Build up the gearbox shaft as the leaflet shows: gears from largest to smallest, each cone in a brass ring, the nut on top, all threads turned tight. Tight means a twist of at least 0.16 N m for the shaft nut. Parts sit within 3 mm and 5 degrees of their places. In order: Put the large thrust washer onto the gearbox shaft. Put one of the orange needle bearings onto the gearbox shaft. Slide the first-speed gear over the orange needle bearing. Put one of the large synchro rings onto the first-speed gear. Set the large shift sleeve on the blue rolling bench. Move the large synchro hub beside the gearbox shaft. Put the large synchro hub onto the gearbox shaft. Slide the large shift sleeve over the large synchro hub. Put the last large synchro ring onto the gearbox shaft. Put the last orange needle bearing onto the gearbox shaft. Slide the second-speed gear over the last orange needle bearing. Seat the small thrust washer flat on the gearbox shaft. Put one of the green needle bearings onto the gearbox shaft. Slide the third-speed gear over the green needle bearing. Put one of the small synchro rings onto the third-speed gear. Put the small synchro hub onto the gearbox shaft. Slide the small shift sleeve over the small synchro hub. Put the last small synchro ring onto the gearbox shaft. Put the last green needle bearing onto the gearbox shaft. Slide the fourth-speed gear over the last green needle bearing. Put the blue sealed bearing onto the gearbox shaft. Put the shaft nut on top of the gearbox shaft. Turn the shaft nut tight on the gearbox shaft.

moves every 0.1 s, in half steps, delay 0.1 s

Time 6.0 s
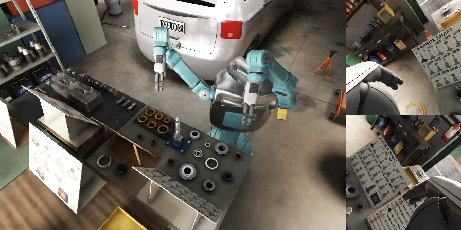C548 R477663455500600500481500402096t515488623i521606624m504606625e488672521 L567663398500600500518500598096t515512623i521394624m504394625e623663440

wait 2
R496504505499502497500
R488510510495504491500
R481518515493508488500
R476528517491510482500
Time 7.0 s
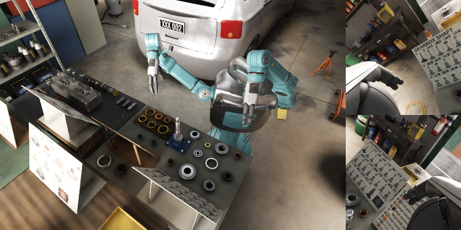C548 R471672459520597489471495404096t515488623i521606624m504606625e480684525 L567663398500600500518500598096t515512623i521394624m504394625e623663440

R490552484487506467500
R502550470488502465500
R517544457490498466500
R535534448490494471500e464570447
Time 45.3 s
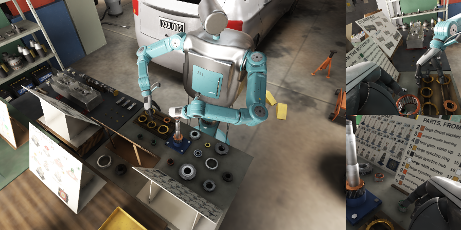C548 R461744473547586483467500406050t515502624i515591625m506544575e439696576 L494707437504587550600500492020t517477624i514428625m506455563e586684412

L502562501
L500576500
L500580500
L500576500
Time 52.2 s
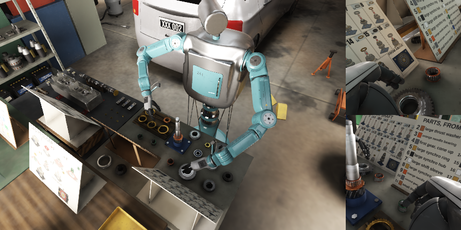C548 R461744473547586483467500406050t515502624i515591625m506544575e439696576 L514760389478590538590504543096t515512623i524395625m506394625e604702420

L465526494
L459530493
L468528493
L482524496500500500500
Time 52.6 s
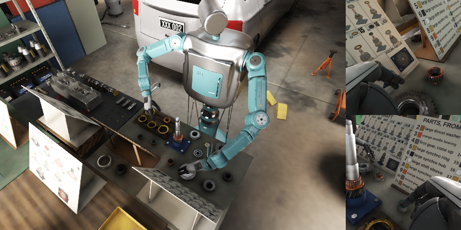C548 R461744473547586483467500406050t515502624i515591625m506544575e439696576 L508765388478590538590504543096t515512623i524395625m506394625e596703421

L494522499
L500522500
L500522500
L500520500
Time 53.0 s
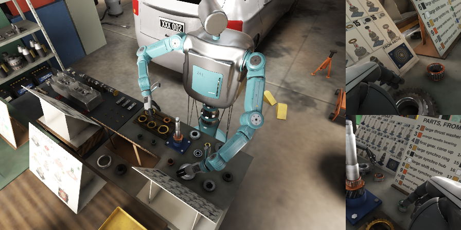C548 R461744473547586483467500406050t515502624i515591625m506544575e439696576 L507770388478590539590504543096t515512623i524395625m506394625e590705423

L499518502
L500512500
hold
hold
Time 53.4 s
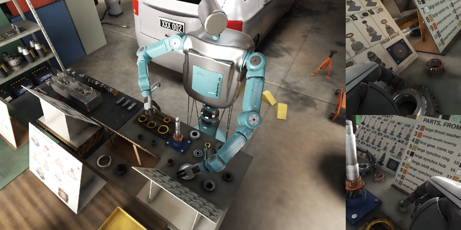C548 R461744473547586483467500406050t515502624i515591625m506544575e439696576 L507773388478590538590504543096t515512623i524395625m506394625e587706424

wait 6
L501498498
hold
L501498498
hold
hold
hold
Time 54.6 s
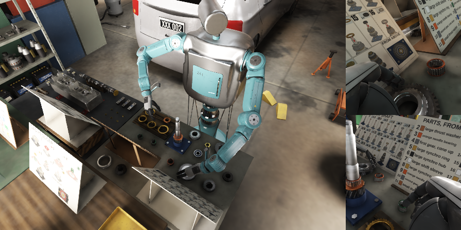C548 R461744473547586483467500406050t515502624i515591625m506544575e439696576 L507773388478590538590504543096t515512623i524395625m506394625e587706424

hold
Lt500496501i500502500m500501500
Lt500489502i500505501m500505500
Li500504500m500505500
Lt500497501i500498499m500505500
Lt500485503i500502501m500505501
Lt501467503i499511503m500513501
Lt502451499i499520503m500521500
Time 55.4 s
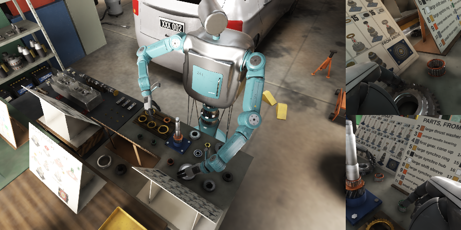C548 R461744473547586483467500406050t515502624i515591625m506544575e439696576 L507773388478590538590504543096t515509624i524398626m506397625e588706424

Lt502451498i498522503m500523500
Lt501453498i498521503m500524500
hold
Lm500527499
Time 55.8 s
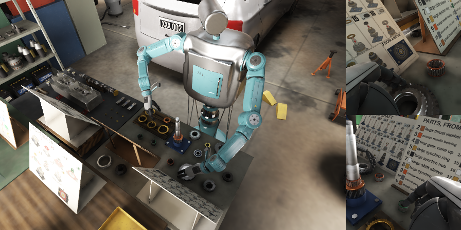C548 R461744473547586483467500406050t515502624i515591625m506544575e439696576 L507772388478590538590504543091t515504625i525401626m506395625e588706424

Li497516502m501529499
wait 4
Li501493498
Li503480493
Li503480492
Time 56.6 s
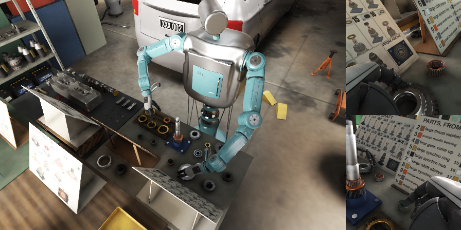C548 R461744473547586483467500406050t515502624i515591625m506544575e439696576 L507772388477589539590505543090t515503625i526402627m505393625e588706424

Lt501461497i502482491m501533499
Li501492495
Lt499462498i500498499
Li500501501
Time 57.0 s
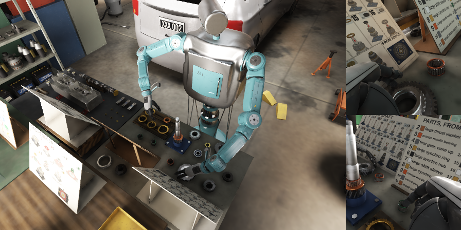C548 R461744473547586483467500406050t515502624i515591625m506544575e439696576 L507773388478590538590504543096t516500625i528383619m506391625e588706424

hold
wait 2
L497490501
L497480501
L497464501
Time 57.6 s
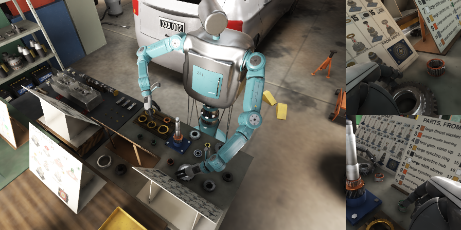C548 R461744473547586483467500406050t515502624i515591625m506544575e439696576 L507772388479590539590503543096t515500626i528384620m505391625e588705423

L497446501e529478481
L497428510
L496422522
L494420535
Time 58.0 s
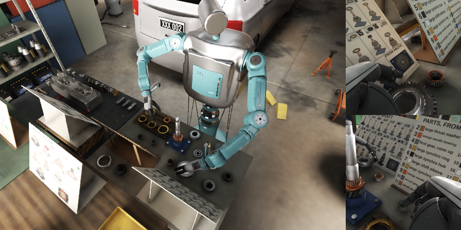C548 R461744473547586483467500406050t515502624i515591625m506544575e439696576 L506762389479590538590503543096t514500625i528384620m505391625e594702420

L491418540
L490416544
L491416545
L491414545
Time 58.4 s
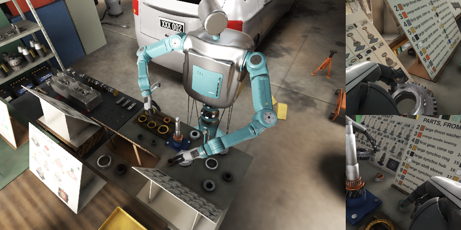C548 R461744473548586483467500406050t515502624i515591625m506544575e439696576 L505746398479590538590503543096t514500625i528384620m505391625e602697417

L492416543
L490416542e510468485
L490416542502500501500e505468485
L491416545e500470487
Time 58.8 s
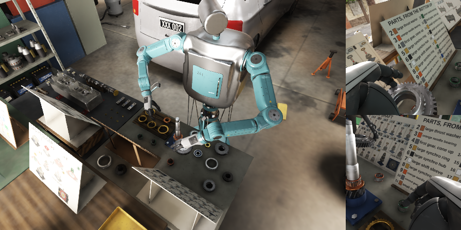C548 R461744473548586483467500406050t515502624i515591625m506544575e439696576 L502727408478590538590504543096t514500625i528384620m505391625e606690413

L491416545502502501500e496472489
L492416543e493470488
L492416543e490470488
L491418545502500501500e487470489
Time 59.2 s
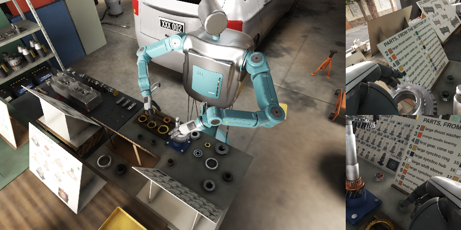C548 R461744473547586483467500406050t515502624i515591625m506544575e439696576 L501713416478589539590503543096t514500625i528384620m505391625e605685412

L490422547e482470491
L489450559e480482495
L487482567e479498498
L488510565e480512504
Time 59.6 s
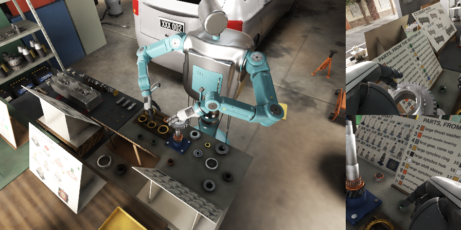C548 R461744473547586483467500406050t515502624i515591625m506544575e439696576 L498701429478589540590503543096t514500625i529384620m505391625e601681410

L489522555e484518505
L492522543e488518505
L495518533e491514505
L496508518e496508503
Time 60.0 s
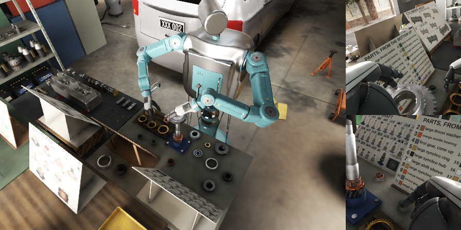C548 R461744473547586483467500406050t515502624i515591625m506544575e439696576 L496706438478589540590503543096t514500625i529384620m505391625e598684411

Le500502500
hold
hold
L504510500
L504530500
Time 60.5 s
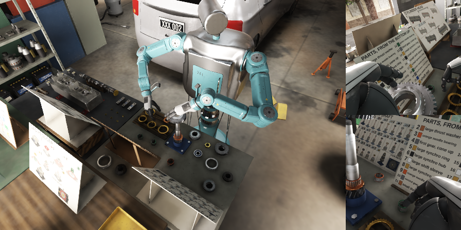C548 R461744473547586483467500406050t515502624i515591625m506544575e439696576 L496707439478589540590503543096t514500625i529384620m505391625e597685411

L504554500
L503570499
L503580499
L500580500e513534515
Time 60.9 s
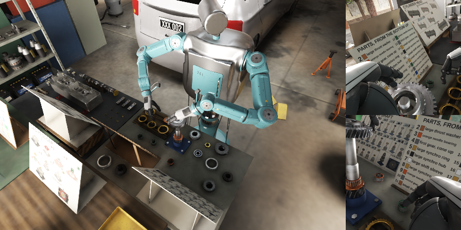C548 R461744473547586483467500406050t515502624i515591625m506544575e439696576 L496718439478589540590503543096t514500625i529384620m505391625e599690414

L500580500499500502500e510532516
L500578500e507532517
L502570501e505530516
L502558501e504524515
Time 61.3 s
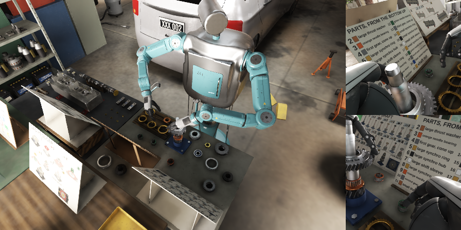C548 R461744473547586483467500406050t515502624i515591625m506544575e439696576 L496736439478589540590503542096t514500625i529384620m505391625e601698417

L500540500e501516512
L500526500e501510507
L501522498e499510506
L503528499e501512507
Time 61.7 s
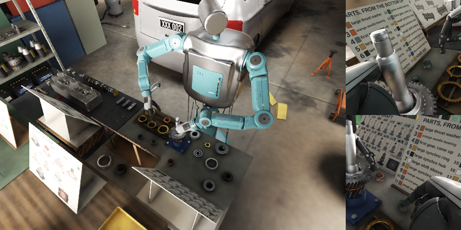C548 R461744473547586483467500406050t515502624i515591625m506544575e439696576 L496746439478589540590504542096t514500625i529384620m505391625e601702420

L500526500e499510506
L500520500e497508505
L501508498e501504503
hold
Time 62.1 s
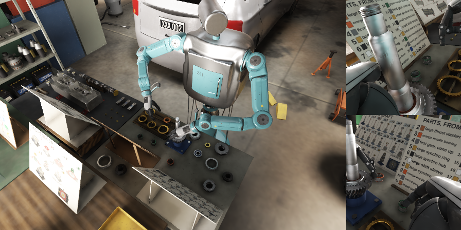C548 R461744473547586483467500406050t515502624i515591625m506544575e439696576 L496752439478589540590504543096t514500625i529384620m505391625e601704421

L502502501
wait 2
Lt495507498i499500500m500486497
Lt494512497m500482494
Lt495516496m500479492
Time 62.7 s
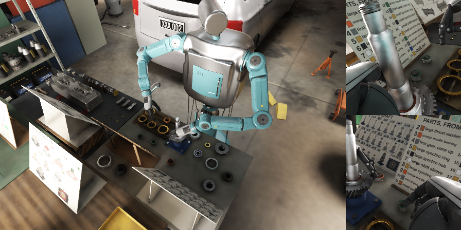C548 R461744473547586483467500406050t515502624i515591625m506544575e439696576 L496752439478589540590504542096t513501625i528384620m505385624e601704421

L500506500t498511497i499498499m500490496
Lt500503499i497497499m499502502
Lm499507504
Lt499500500i497498499m499507503
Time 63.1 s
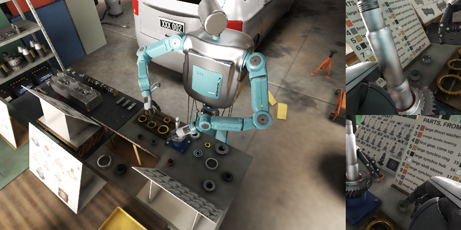C548 R461744473547586483467500406050t515502624i515591625m506544575e439696576 L496753439477589540590504543096t510514622i526382619m505371619e601705422

Lt499501500
hold
hold
R513524497500494500500 L506482487t500501500i499500500
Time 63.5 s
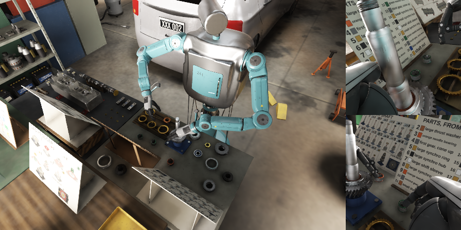C548 R461744473547586483467500406050t515502624i515591625m506544575e439696576 L496753439477589540590504543096t509515621i524380618m504378622e601705422

R526550493500486500500 L515462474
R531560491500482500500 L527450453
R528552494499484502500 L539450439
R517530497500490500500 L558450441500504500500
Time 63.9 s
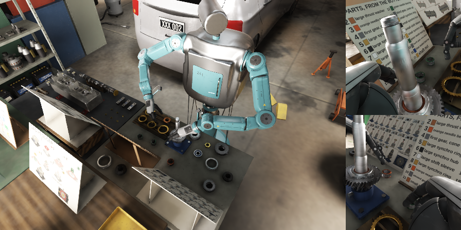C548 R465753472549586488476500403050t515502624i515591625m506544575e442702572 L500746433477589540590504543096t509515621i523380618m504378622e607698418

R507510499 L575450457498508499500
L589452473496510498500e580442490
R500500500 L596456482495512497500
L599456489495512497500
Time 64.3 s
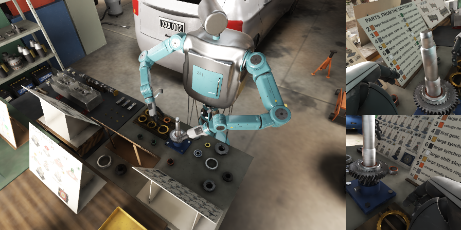C548 R467756472549586489479500402050t515502624i515591625m506544575e442703572 L514737425479590539592504539096t509515621i523380618m504378622e619690416

L598458490497514496500
L598458490497514496500
L598458490496514498500
L598458490495512497500
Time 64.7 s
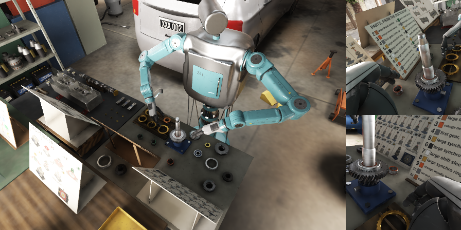C548 R467756471549586489478500402050t515502624i515591625m506544575e442703572 L537727422485592537596504529096t509515621i523380618m504378622e641676421

L599460489495512496500
L599458489497514496500
L598458490496514498500
L598458490496514498500
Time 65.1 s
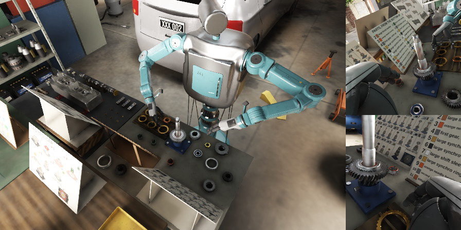C548 R467756472549586489478500402050t515502624i515591625m506544575e442703572 L555719420489593535598504522096t509515621i523380618m504378622e653667428

L601460489495514496500
L601460489495512496500
L599458489496512498500
L599458489496514498500e529468554
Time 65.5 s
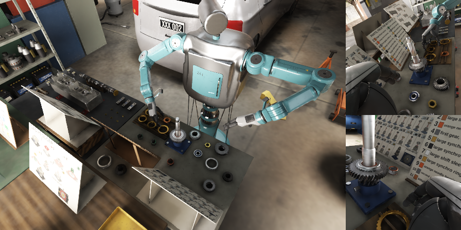C548 R467756472549586489478500402050t515502624i515591625m506544575e442703572 L576711419493594532599503513096t509515621i523380618m504378622e663656441

L600458487497514496500
L600458487495512496500
L599458489495512496500
L599460489495514496500
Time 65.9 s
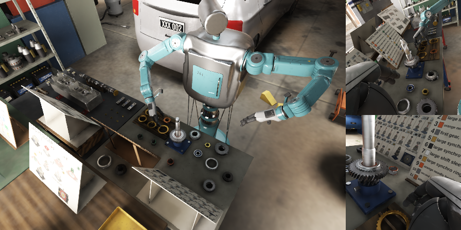C548 R467756471549586489478500402050t515502624i515591625m506544575e442703572 L597702416497596529600502504096t509515621i523380618m504378622e669649453

L597460489497514496500
L582468491497510496500
L561476494499508497500
L533488496
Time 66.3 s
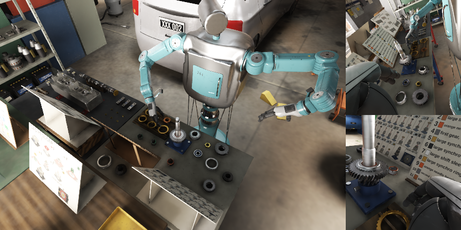C548 R467756472549586489478500402050t515502624i515591625m506544575e442703572 L617693414501597526600501495096t509515621i523380618m504378622e671646461

L513496497
hold
hold
hold
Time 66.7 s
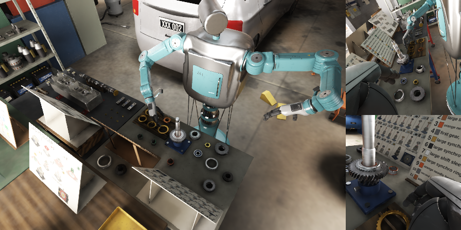C548 R467756472549586489478500402050t515502624i515591625m506544575e442703572 L620692414502596526600500493096t509515621i523380618m504378622e671646461

hold
hold
L501500498
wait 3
Lt503499501i501506503m501507502
Lt504497502i501510505m502511503
Lt504498501i501510505m502511503
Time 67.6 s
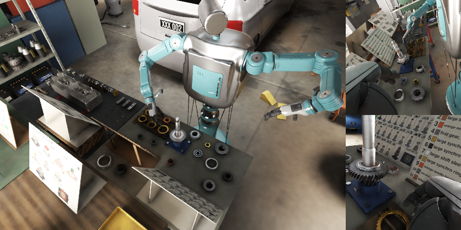C548 R467756472549586489478500402050t515502624i515591625m506544575e442703572 L620692414502596526600500493096t511515622i523384620m505382623e671646461

Li500507503m501508501
Lt502499501i500504502
Li500503501
Lm500501500
